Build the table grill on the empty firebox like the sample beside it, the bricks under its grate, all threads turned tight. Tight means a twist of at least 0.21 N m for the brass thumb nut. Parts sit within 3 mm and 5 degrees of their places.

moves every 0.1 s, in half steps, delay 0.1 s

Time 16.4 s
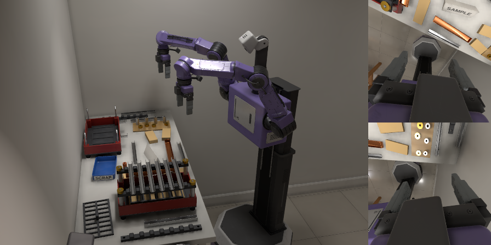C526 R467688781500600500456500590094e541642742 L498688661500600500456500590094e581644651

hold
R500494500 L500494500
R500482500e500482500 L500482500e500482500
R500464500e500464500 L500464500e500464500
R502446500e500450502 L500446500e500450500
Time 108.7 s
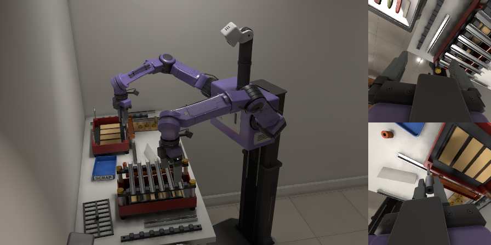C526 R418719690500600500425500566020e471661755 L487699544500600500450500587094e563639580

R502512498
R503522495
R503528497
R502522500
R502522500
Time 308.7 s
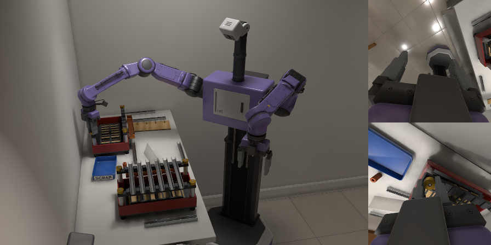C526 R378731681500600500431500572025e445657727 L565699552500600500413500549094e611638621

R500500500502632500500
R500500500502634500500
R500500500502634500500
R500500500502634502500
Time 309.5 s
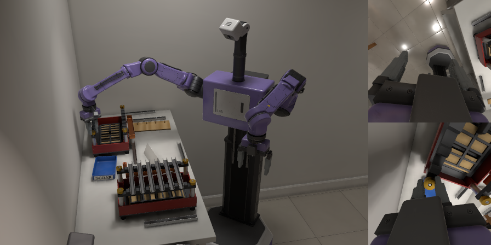C526 R378731681500600500579500561025e450652717 L565699552500600500413500549094e611638621

R500500500502626500500
R500500500502586500500
R500500500500542500500
hold
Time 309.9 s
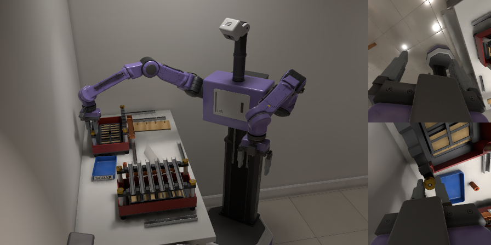C526 R378731681500600500600500497025e452652712 L565699552500600500413500549094e611638621

hold
hold
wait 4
R498500500500484500510
R498500500500464500509
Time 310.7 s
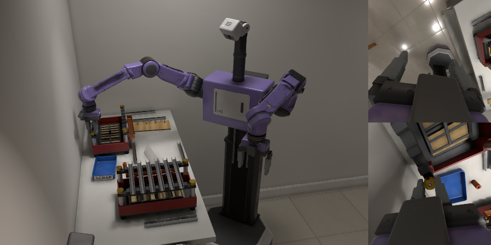C526 R378731681500600500600500496026e452651712 L565699552500600500413500549094e611638621

R500500500500426500500
R500500500500396500500
R500500500500374500500e485504534
R500500500500368500500
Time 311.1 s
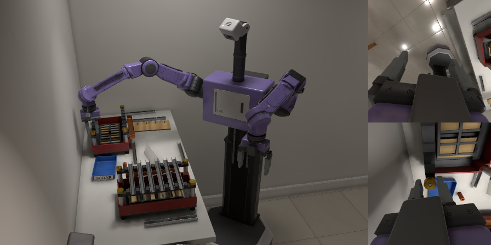C526 R378731681500600500590500543034e451652714 L565699552500600500413500549094e611638621

R500498500498366500500
R500500502500366498500
R502500502500366498500
R500500500500368500500
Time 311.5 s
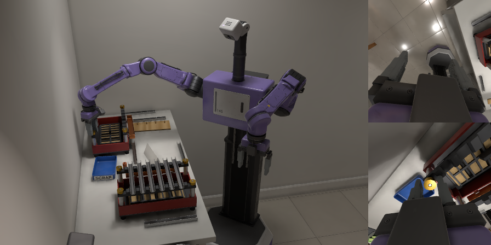C526 R378731681500600500528500596034e449653720 L565699552500600500413500549094e611638621

R500498498498368500500
R500500500500368500500
R500500502500366500500e486520530
R500500502500366500500
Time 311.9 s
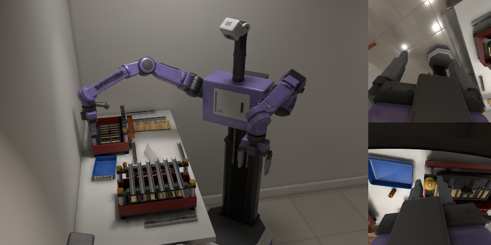C526 R378731681500600500447500585034e446655725 L565699552500600500413500549094e611638621

R500500500500366500500
R500500500500368500500
R502500500500368500500
R502498500500368500500
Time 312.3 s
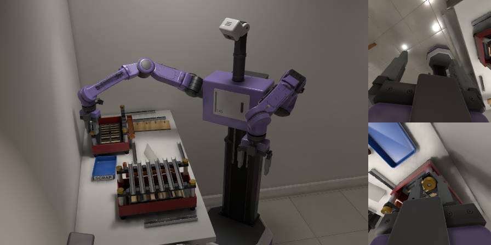C526 R378731681500600500401500517034e444659729 L565699552500600500413500549094e611638621

R500500500500366500500e488524521
R500500500500374498500
R500500500500414498500
R500500500500458500500
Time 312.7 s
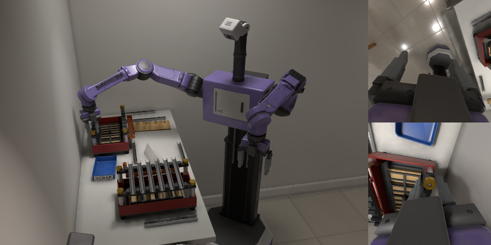C526 R378731681501600501420501440034e443663733 L565699552500600500413500549094e611638621

hold
hold
hold
R500500500500516500466
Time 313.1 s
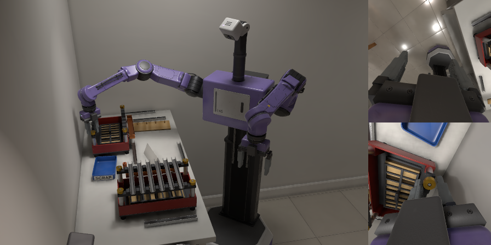C526 R378731681500600501426500432034e442663733 L565699552500600500413500549094e611638621

R500500500500538500500
R500500500500574500500
R500500500500606500500
R500500500500626500500
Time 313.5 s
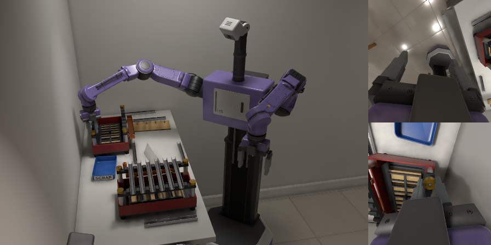C526 R378731681500600500410500457025e443662733 L565699552500600500413500549094e611638621

R500500500500632500500e506484482
R500500500500632500500
R500500500500634500500
R500500500500634500500
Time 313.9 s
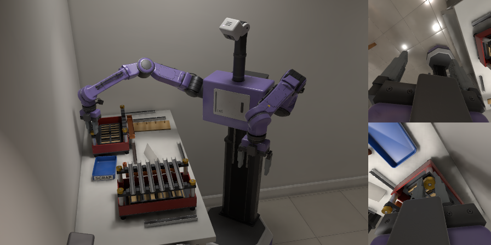C526 R378731681500600500407500537025e444659730 L565699552500600500413500549094e611638621

R498500500502634500500
R498500500502632500500e511486475
R498500500502632500500
R498500500502634502500
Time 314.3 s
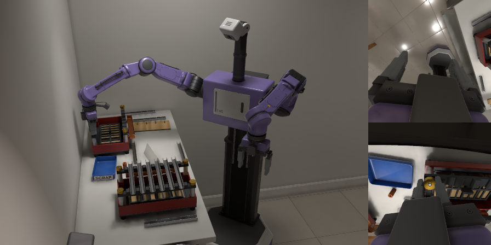C526 R378731681501600500466500594025e446655725 L565699552500600500413500549094e611638621

R498500500502634502500
R498500500502634502500
R498500500502632500500
R498500500502632500500e512494473
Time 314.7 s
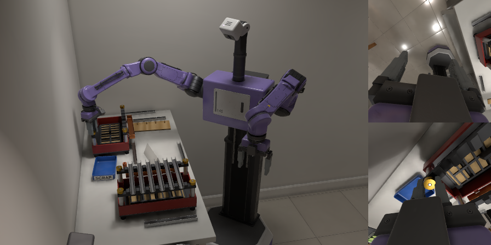C526 R378731681500600500548500588025e449653720 L565699552500600500413500549094e611638621

R498500500502632500500
R498500500502634500500
R498500500502626500500
R498500500502588500500
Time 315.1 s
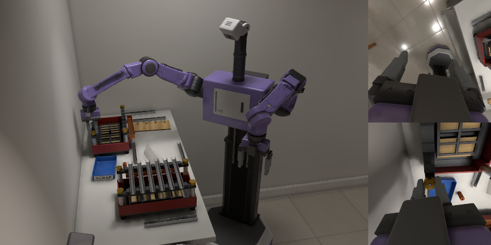C526 R378731681500600500597500523025e451652715 L565699552500600500413500549094e611638621

hold
hold
hold
R498500500500484500510
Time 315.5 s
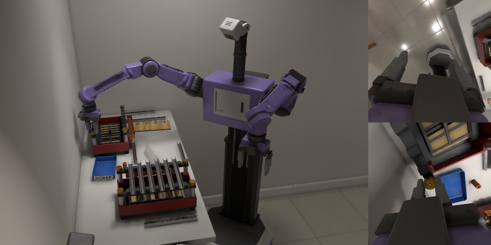C526 R378731681500600500600499495025e452652712 L565699552500600500413500549094e611638621

R498500500500462500509
R500500500500426500500
R500500502500394500500
R502498502500374500500
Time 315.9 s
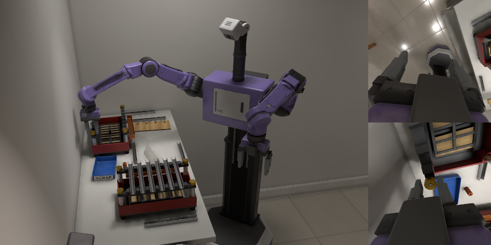C526 R378731681500600500597500524034e451652713 L565699552500600500413500549094e611638621

R502500502500366500500e486508536
R502500500500366500500
R500500500500366500500
R500500500500368500500
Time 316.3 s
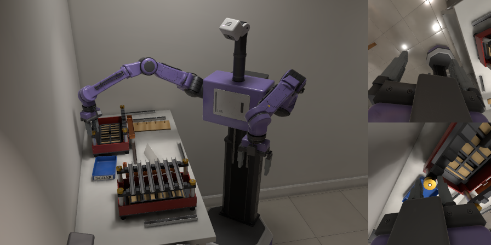C526 R378731681500600500547500588034e449653719 L565699552500600500413500549094e611638621

R500500500498368500500
R500500500498368498500
R500498500500366500500
R500500500500366500500e486520528
